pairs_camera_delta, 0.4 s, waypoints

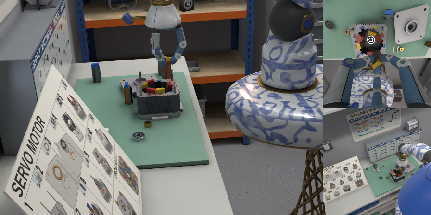R 9 -126 1275, 6 90 44, 47 -41 78, 17, tips 0 -16 146, 15 9 146, -15 9 146. Base. Camera 583, -5 -90 -43

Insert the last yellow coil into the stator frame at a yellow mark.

position x=+0 y=+12 z=+4 rotation rx=+1.0 ry=+2.0 rz=+0.3 grip=-15 thumb thumb_x=+0 thumb_y=+14 thumb_z=-7 index index_x=-24 index_y=-10 index_z=-14 middle middle_x=+24 middle_y=-10 middle_z=-14
